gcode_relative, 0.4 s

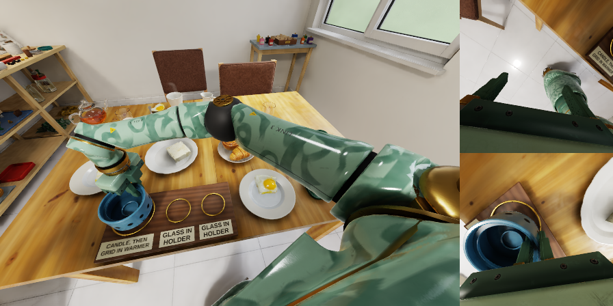R 545 63 85, 0 0 -100, 73 -68 0, 13. L 367 402 189, -1 0 -100, 0 -100 0, 110. Base. Head -34 47. Camera 178 -44 520, 57 -38 -73, -55 -83 0

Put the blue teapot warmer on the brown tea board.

T1 G91 G1 X10.0 Y3.4 Z-21.3 A0.5 B-0.1 C-0.5 S0.0
